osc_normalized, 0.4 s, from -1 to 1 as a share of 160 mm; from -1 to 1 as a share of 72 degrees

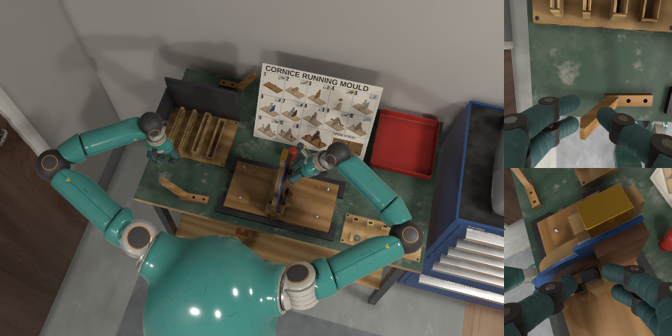R 456 -124 184, -1 54 -84, 92 -31 -22, 26, tips 0 -19 145, 12 20 145, -12 30 147. L 396 303 177, 0 0 -100, 2 -100 0, 16, tips 0 17 146, 12 -16 147, -12 -16 147. Base. Camera -263 -248 1718, 41 15 -90, 28 -96 -3

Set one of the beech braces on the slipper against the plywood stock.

[0.003, -0.038, 0.013, 0.000, 0.000, 0.000, 0.60, 0.000, 0.000, 0.000, 0.000, -0.006, 0.012, 0.000, 0.000, 0.000, 0.000, 0.000, 0.000, 0.000, 0.000, 0.000, 0.76, 0.000, 0.000, 0.000, 0.000, 0.000, 0.000, 0.000, 0.000, 0.000, 0.000, 0.000, 0.000]
